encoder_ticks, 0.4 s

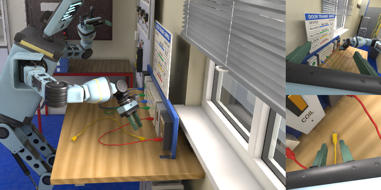R joints 113 67 -92 103 -125 76 76, 579 -460 64, 45 -32 -83, -57 -82 1, 32. L joints 93 50 -14 132 -88 60 12, 402 139 444, 48 -87 -7, -87 -47 -15, 110. Torso joints 416. Base. Camera 422 -1914 764, 11 93 -35, 99 -11 4
3335,2811,997,3215,627,2912,2909,32,3104,2613,1884,3552,1050,2729,2179,110,416,0,0,2048

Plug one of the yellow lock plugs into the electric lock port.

3296,2757,994,3120,605,2913,2971,24,3104,2614,1885,3553,1051,2729,2180,110,416,0,0,2048
